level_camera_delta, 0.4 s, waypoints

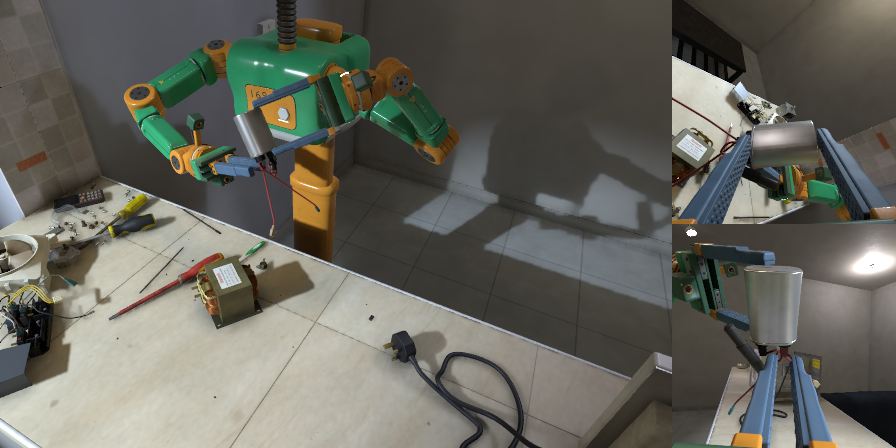R -126 402 647, 72 -32 -62, -65 2 -76, 14. L -95 327 658, -90 29 -32, -41 -82 41, 70. Camera 681, 3 63 78, 100 -5 0

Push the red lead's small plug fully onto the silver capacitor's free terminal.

R450510540500500500514 L499499501500500500490
